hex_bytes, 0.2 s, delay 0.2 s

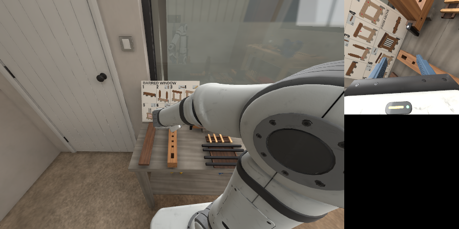R 18 428 497, 24 65 72, 47 57 -67, 72. Base. Camera 1363, 0 62 79, 100 0 0

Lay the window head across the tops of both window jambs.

7C78337D17F6765640593800800800
